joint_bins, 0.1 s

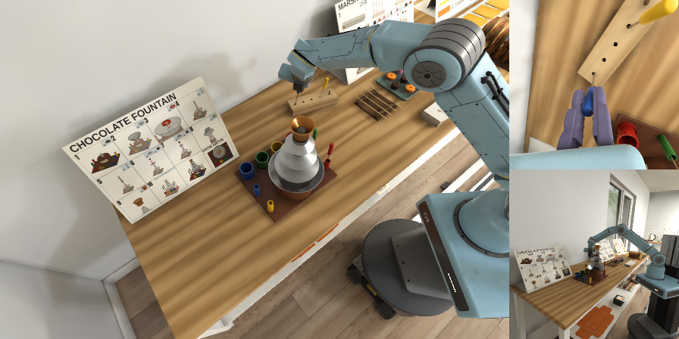R joints 36 50 -11 73 -31 53 -108, 512 -496 918, -7 -40 -91, -89 44 -12, 11. Torso joints 489. Camera 659 190 1555, 4 -50 -87, -100 4 -7

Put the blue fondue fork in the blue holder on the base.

128 125 128 128 127 132 125 0 128
